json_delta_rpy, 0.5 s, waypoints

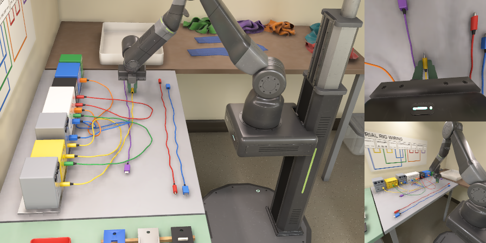R 546 -256 815, -1 -26 -97, -100 2 0, 12. Base. Camera 564 1259 1689, -13 -82 -56, -99 11 6

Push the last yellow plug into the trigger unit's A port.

{"arm": {"position": {"x": 6.4, "y": 22.9, "z": 35.9}, "rotation": {"roll": 0.1, "pitch": 0.1, "yaw": 3.3}, "grip": 0.00}, "base": {"forward": -0.1, "left": 0.0, "turn_left": 0.0}}
